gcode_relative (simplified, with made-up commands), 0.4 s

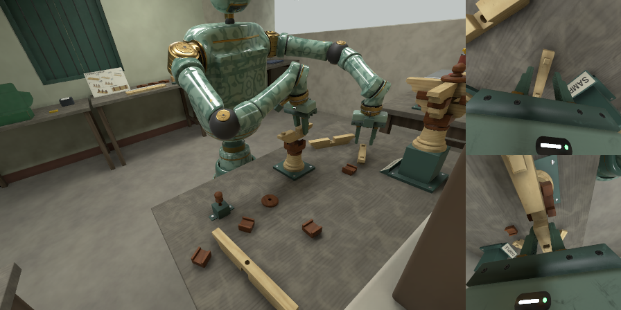R 399 9 164, 4 20 -98, -99 17 0, 23. L 559 218 73, 0 0 -100, 95 30 0, 40. Base. Camera 788 -667 510, -67 55 -50, 68 72 -11

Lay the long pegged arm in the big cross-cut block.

T1 G91 G1 X0.1 Y0.2 Z-6.5 A0.0 B0.0 C0.0 S0.5
T2 G91 G1 X2.7 Y-1.2 Z-17.7
